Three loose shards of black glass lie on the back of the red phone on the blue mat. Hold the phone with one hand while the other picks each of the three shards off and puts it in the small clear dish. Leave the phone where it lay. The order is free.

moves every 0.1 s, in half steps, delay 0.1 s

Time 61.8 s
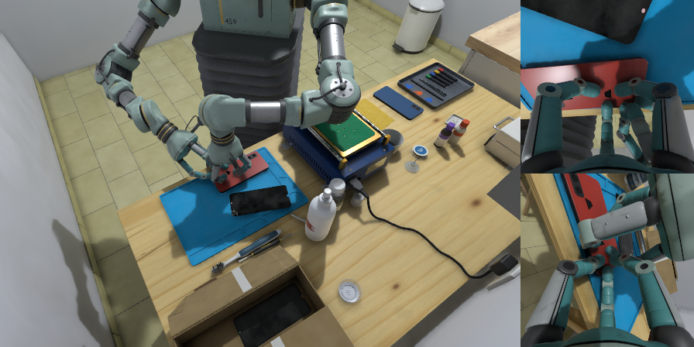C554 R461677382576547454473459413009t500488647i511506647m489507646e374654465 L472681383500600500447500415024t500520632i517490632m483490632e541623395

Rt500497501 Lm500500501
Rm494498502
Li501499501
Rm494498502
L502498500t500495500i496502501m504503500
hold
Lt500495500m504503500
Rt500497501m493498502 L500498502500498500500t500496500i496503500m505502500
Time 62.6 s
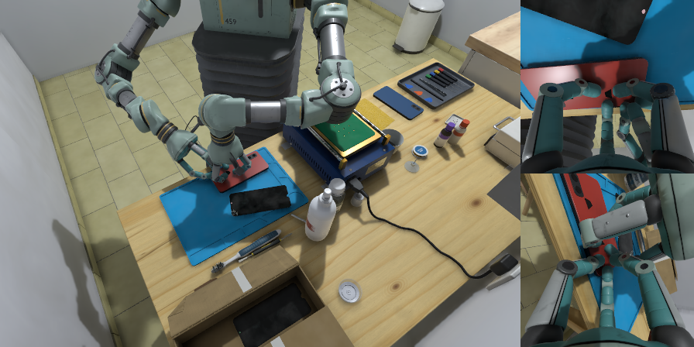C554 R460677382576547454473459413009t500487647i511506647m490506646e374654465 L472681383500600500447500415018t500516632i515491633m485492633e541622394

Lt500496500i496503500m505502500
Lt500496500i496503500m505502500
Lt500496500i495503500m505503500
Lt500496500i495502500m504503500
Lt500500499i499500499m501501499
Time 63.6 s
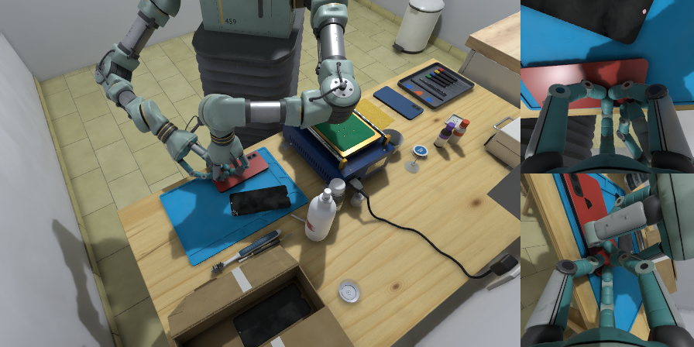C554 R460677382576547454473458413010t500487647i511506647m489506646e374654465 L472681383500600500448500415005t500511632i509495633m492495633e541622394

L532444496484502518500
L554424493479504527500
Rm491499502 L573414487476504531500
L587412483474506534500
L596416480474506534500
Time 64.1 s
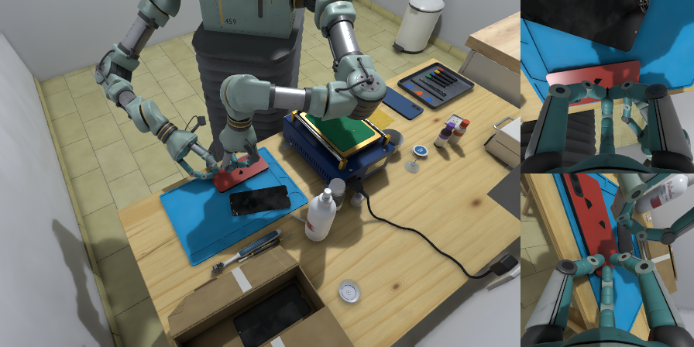C554 R460677382576547454473458413010t500487646i511506647m489506646e374654465 L479669381485598488447482417005t500511633i509495633m492495633e558619396

L602422477474506532500
L605428473474506532500
L607434468473508530500
Rm491499503 L608442464473508528500
L608448460473506526500
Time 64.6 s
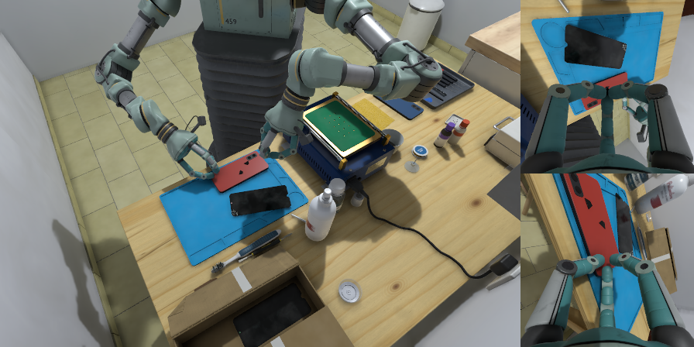C554 R461677382576547454473458413010t500487646i511506647m489506646e374654465 L502651374459586469452451427005t500511633i509495633m492495633e592617410

L609454456473506526500
L608462448473506524500
L608470442474506521500
L605480434474504519500
Rm491499503 L602488427476502515500
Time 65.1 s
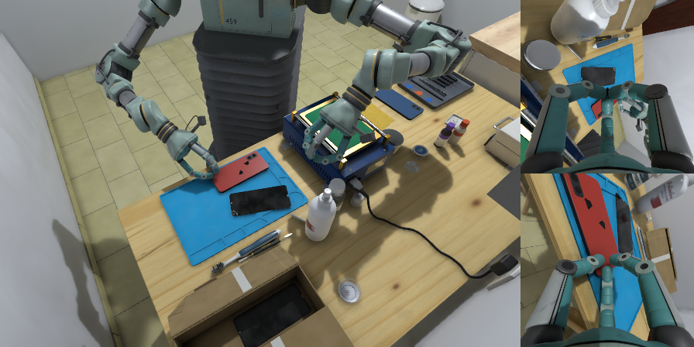C554 R461677382575547454473458413010t500487647i511506647m489506646e374654465 L527641363442568456460429442005t500511633i509495633m492495633e614615432

L594500418479500511500
Rm490499503 L583510411485500506500
Rt500498501 L568524403490498501500
L553534396494496497500
L535544393499492490500
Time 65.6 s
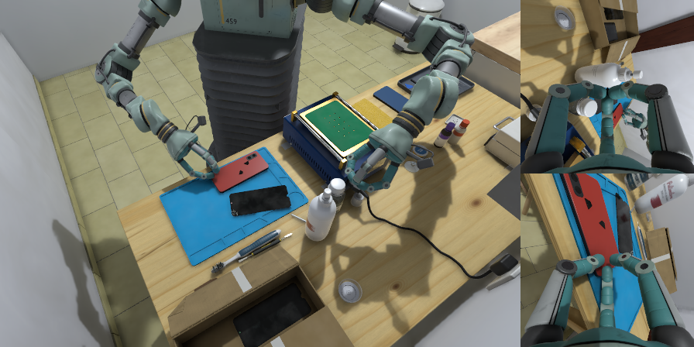C554 R461677382575547454473458413010t500487647i511506647m489506646e374654465 L548642343436556447466418453005t500511633i509495633m492495633e617616437

L519552393504488485500
L501558393510486483500
L487564397516482480500
L474570403519480475500
R500504502t500499501 L467576411519476473500
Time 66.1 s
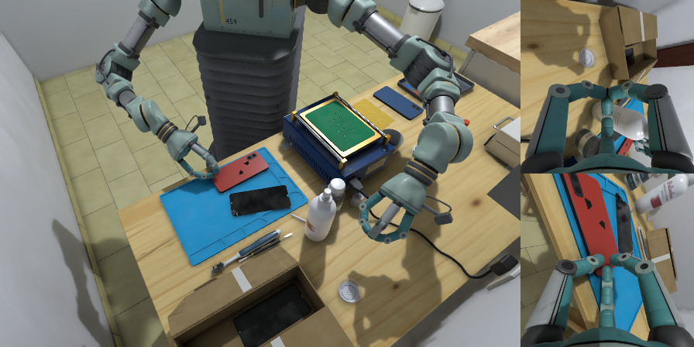C554 R461677382575547454473458413010t500487647i511506647m489506646e374654465 L553655317447565445463424447005t500511633i509495633m492495633e600622418

L464582424519476473500
L468580440517476478500
Rm490500503 L475568459514482482500
L483548478508486487500
L491522493
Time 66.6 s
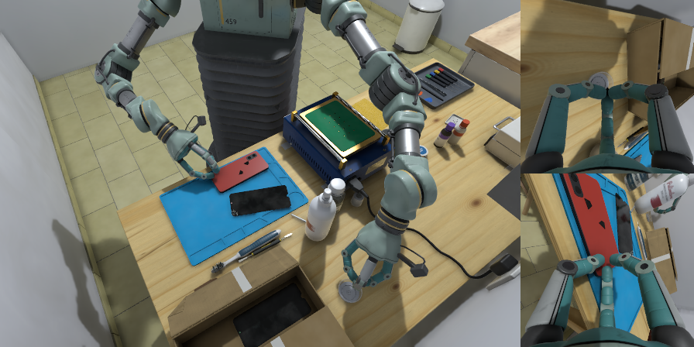C554 R461677382575547454473459413010t500487647i511506647m489506646e374654465 L547674301468580449461440430005t500511633i509495633m492495633e574621401

L496506501
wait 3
Rt500499500
hold
hold
Rm489500504 L497496504
Li496503497
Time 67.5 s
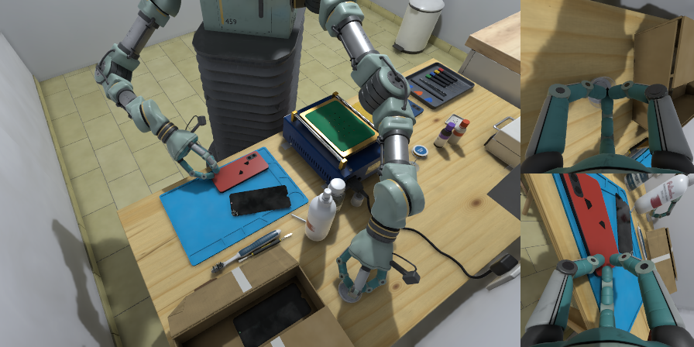C554 R461677382575547454473458413010t500487647i511506647m489506646e374654465 L546677299473582449461442428005t500511633i509495633m492495633e569622399

hold
L501498504
Rm489500503
Lt500497498m504502497
Lt500499499i498501499m502501499
Lt500501500i501500500m499500500
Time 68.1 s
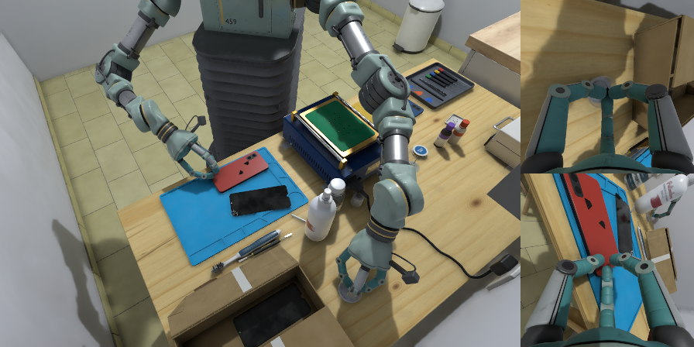C554 R461677382575547454473458413010t500487647i511506647m489506647e374654465 L546677299473582449461442428005t500511633i509495633m492495633e569622399

Lt500502500i502499500m498499500
Lt500504500i503498500m497498500
Lt500509500i508495500m491495500
Lt500507500
Li505497500
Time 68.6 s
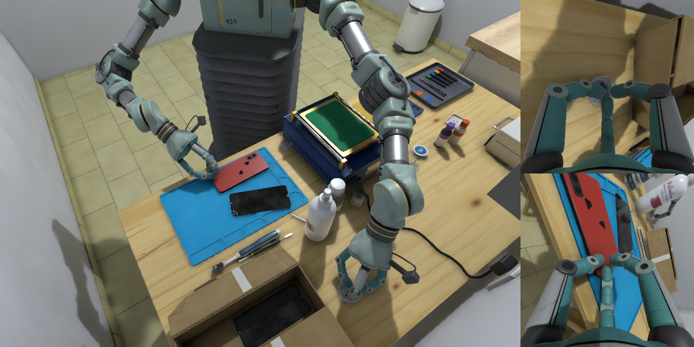C554 R461677382575547454473458413010t500487647i511506647m489506647e374654465 L546677299473582449461442428013t500516633i513493633m488493633e569622399

hold
Rt500500499 Lm500499500
Rt500501500
Rm488501503
L499494504
L503476512496504502500
L511452523491510507500
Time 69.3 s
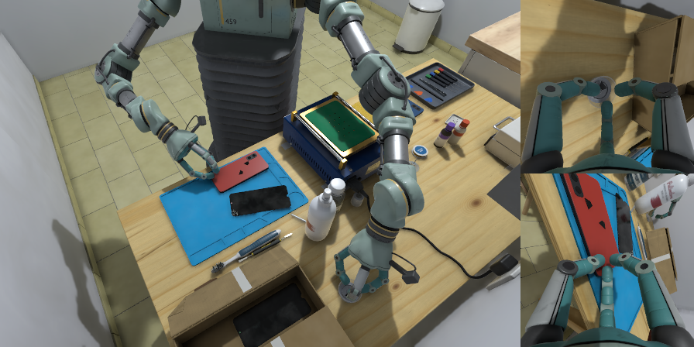C554 R461677382575547454473458413010t500487647i511506647m489507646e374654465 L546677299472582449461442428024t500520633i518490633m483490633e569622399

Rt500499500 L524428543486514514500
L532414560482518520500
L534410578483518524500
L531410587485516526500
L522416596493512527500
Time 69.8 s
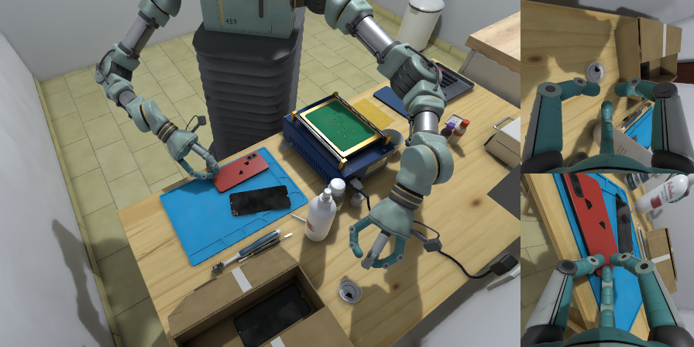C554 R461677382575547454473458413010t500487647i511506647m489507646e374654465 L551660311456571444462429440024t500520633i518490633m483490633e591621411

L513422601500508528500
L497428605506504530500
L481434607514500529500
Rm488500503 L463442605521498526500
L449450603529496525500
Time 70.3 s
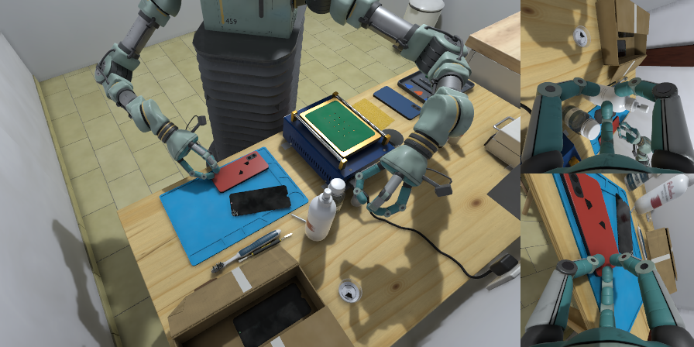C554 R461677382575547454473458413010t500487647i511506647m489507646e374654465 L552643334440561447477424439024t500520633i518490633m483490633e611618429

L434462599535492520500
L423474594538490515500
Rm489499504 L412486586539488507500
L405496579540486501500
L400508571540486495500
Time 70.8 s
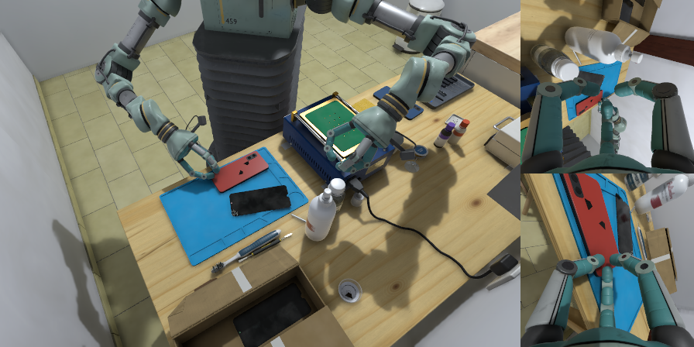C554 R461677382575547454473458413010t500487647i511506647m488507647e374654465 L535637356436566460491442419024t500520633i518490633m483490633e616613434

L399518565539486491500
L397528559538486485500
L394536554536484481500
L393546550533486476500
L397556545531488472500
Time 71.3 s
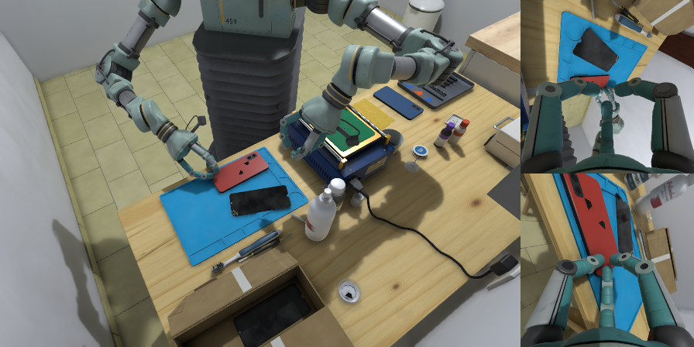C554 R461677382575547454473458413010t500487647i511506647m489507647e374654465 L512644371448582476497470405024t500520633i518490633m483490633e604615420

L400564541526490468500
L406570536524492465500
L411576531522494463500
Rt500501500 L419580526519496461500
L430582523515498462500
